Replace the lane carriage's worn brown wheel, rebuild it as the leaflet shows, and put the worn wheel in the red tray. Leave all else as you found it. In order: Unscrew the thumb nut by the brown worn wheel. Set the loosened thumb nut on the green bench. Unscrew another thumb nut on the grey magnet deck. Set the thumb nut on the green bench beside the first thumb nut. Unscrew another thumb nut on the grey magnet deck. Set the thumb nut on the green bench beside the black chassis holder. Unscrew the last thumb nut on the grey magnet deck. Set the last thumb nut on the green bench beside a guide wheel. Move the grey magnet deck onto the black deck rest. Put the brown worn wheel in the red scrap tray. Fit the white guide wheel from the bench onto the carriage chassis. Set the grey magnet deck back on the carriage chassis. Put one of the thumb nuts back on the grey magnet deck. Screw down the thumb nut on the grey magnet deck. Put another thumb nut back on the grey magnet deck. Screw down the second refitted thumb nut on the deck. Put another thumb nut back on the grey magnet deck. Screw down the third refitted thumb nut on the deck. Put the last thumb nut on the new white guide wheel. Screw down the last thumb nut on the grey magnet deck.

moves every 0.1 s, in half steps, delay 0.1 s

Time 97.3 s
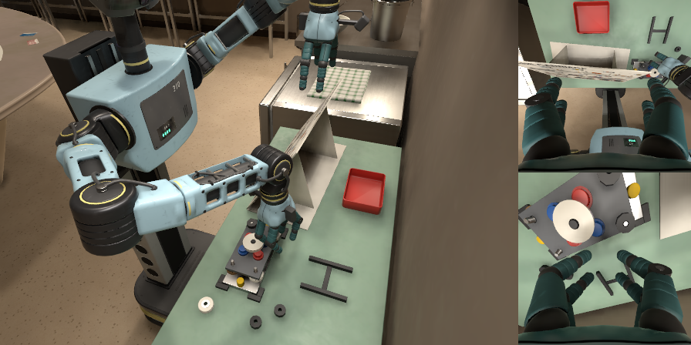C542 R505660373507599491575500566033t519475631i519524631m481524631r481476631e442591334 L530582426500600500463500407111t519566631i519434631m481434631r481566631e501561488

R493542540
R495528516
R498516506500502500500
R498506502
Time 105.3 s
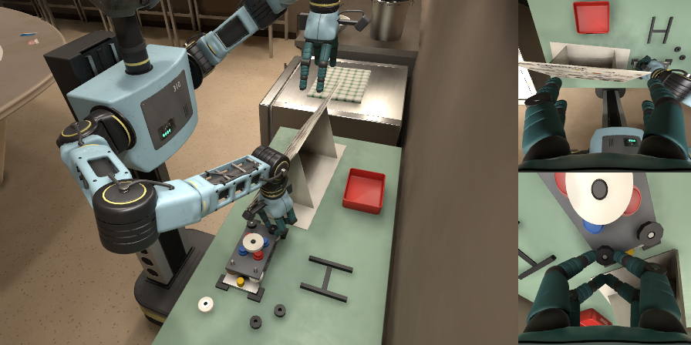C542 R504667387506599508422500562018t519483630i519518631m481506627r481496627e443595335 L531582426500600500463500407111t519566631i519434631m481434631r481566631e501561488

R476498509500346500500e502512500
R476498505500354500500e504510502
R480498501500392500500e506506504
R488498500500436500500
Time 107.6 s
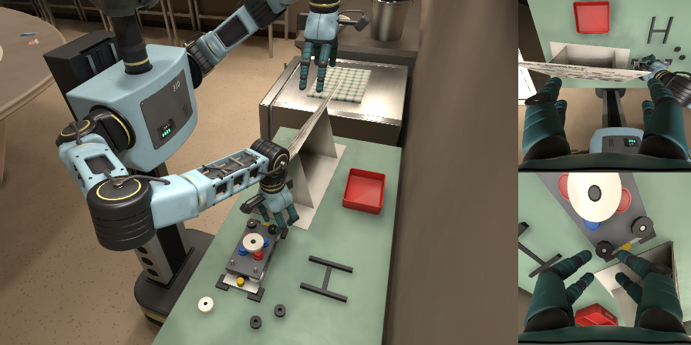C542 R505662385509599504459500591033t519475631i519524631m481524631r481476631e443591335 L531582426500600500463500407111t519566631i519434631m481434631r481566631e501561488

R501510482500632500500e508496506
R499522486500606500500e510504506
R496528492500578498500
R496524496500546498500
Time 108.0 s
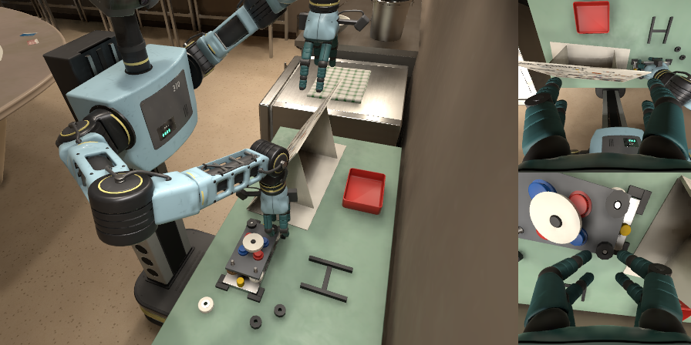C542 R506664382510599498525500597033t519475631i519524631m481524631r481476631e444591335 L531582426500600500463500407111t519566631i519434631m481434631r481566631e501561488

R496514498500524500500
hold
hold
hold
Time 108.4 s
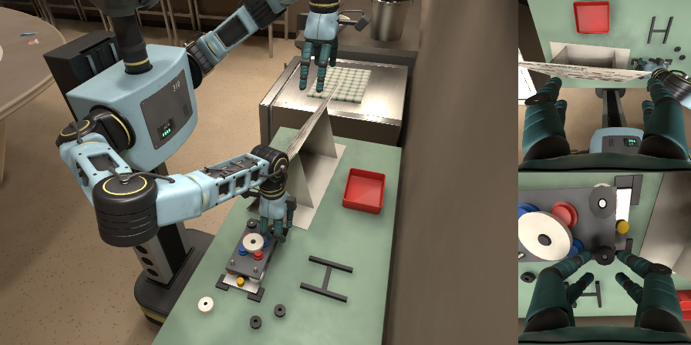C542 R505667382509599496539500592033t519476631i519524631m481524631r481476631e444592336 L531582426500600500463500407111t519566631i519434631m481434631r481566631e501561488

hold
Rt500510500i500495500m500490500r500510500
hold
Rt500505500i500495500m500495500r500505500
R500498502t500499500i500495500m500496500r500504500
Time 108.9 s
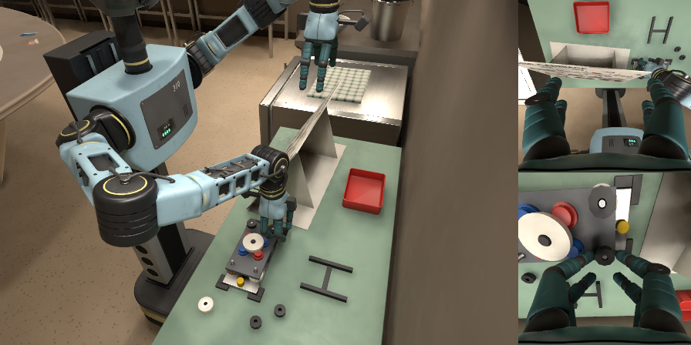C542 R505667381509599496540500592023t519482631i519521631m481517631r481483631e444592336 L531582426500600500463500407111t519566631i519434631m481434631r481566631e501561488

R500498502498496498500t500506498i500491497m500492497r500508497
R500500502498490498500t500519492i500474488m500475488r500525488
R500500504500476500500t500529485i500462477m500464476r500537476
R502498506500462500500t500529484i500461475m500469478r500532477
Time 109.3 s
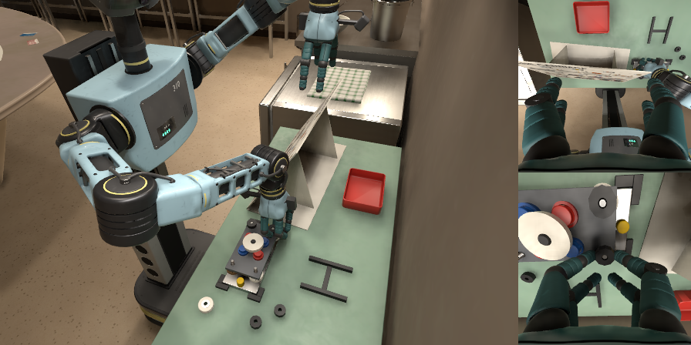C542 R506667382510599496537500593019t519483631i519519631m481505627r481494627e444592336 L531582426500600500463500407111t519566631i519434631m481434631r481566631e501561488

R502498510500444500500t500527486i500462477m500475482r500526482
R499498514500424500500t500525488i500464479m500476484r500524484
R497498518500394500500t499524488m500477485r500523484e498504498
R495498522500368500500t499524489i500465480m500478486r500523485e498504498
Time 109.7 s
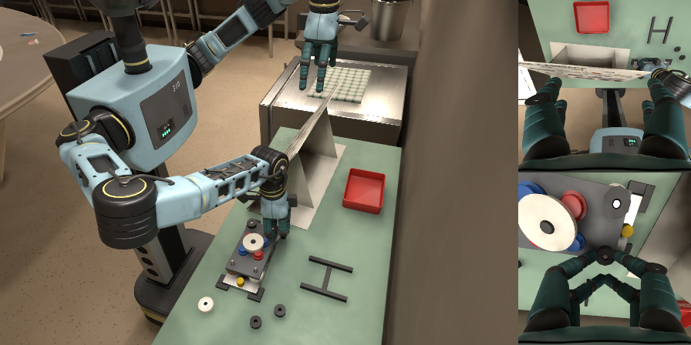C542 R506667383511599499507500600018t519484630i519518631m481505627r481495627e444593335 L530582426500600500463500407111t519566631i519434631m481434631r481566631e501561488

R491498522500348500500t500523489i500466481r500522486e498504498
R487498522500338500500e502510500
R481498519498334500500m500479486e500512498
R477498515498334498500i500467482m500479487e502512500
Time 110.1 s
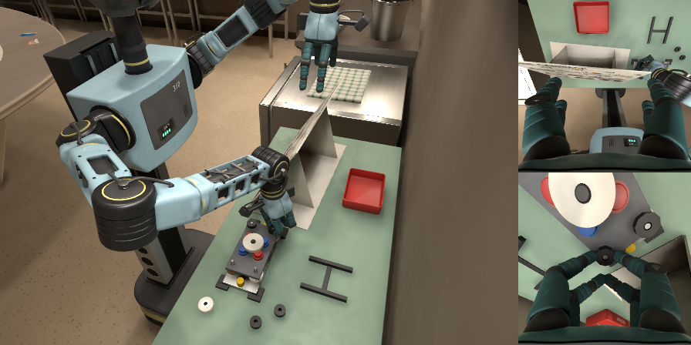C542 R505667386508599507435500576018t519484630i519518631m481505627r481495627e444594335 L531582426500600500463500407111t519566631i519434631m481434631r481566631e501561488

R476498509500332498500e502512500
R474498505500340500500e504510502
R480498503500382500500t499522490r500521487
R486498501500430500500
